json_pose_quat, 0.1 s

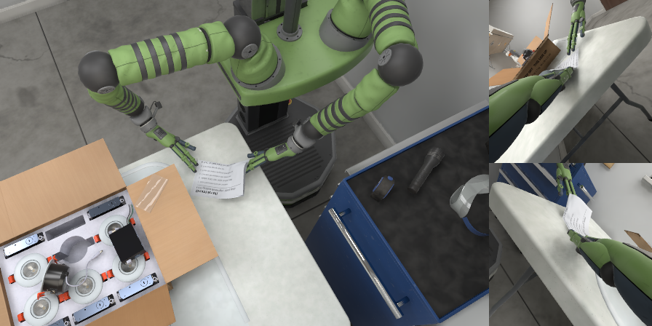R 71 -542 726, 26 -2 -96, 88 42 23, 31, tips 63 122 84, 27 162 113, 4 173 119. L 313 -241 756, 19 -21 -96, 24 96 -16, 31, tips 63 -122 85, 27 -162 112, 4 -174 119. Camera 768 -586 2061, -37 19 -91, 46 89 0
{"right": {"position": [0.071, -0.542, 0.726], "rotation": [0.118, 0.533, 0.835, 0.061], "gripper": 0.031, "thumb": [0.063, 0.122, 0.084], "index": [0.027, 0.162, 0.113], "middle": [0.004, 0.173, 0.119]}, "left": {"position": [0.313, -0.241, 0.756], "rotation": [0.107, 0.112, 0.984, -0.093], "gripper": 0.031, "thumb": [0.063, -0.122, 0.085], "index": [0.027, -0.162, 0.112], "middle": [0.004, -0.174, 0.119]}}

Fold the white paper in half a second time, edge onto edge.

{"right": {"position": [0.071, -0.542, 0.710], "rotation": [0.118, 0.534, 0.835, 0.059], "middle": [0.005, 0.173, 0.120]}, "left": {"middle": [0.004, -0.173, 0.119]}}
